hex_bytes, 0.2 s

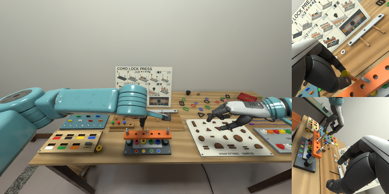R 270 298 244, -35 93 15, -85 -38 37, 26, tips 15 19 124, 15 75 125, 6 44 74. L -15 336 284, 1 100 1, 1 1 -100, 5, tips 15 -32 124, 16 -58 125, 7 -44 63. Base. Head 0 35. Camera 500, 0 58 81, 100 0 0

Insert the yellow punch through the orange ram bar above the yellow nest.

800800800800800800BBE80080080080080080080080080080F88886B7F7805800FFF800800800800800800800800800800800800800800
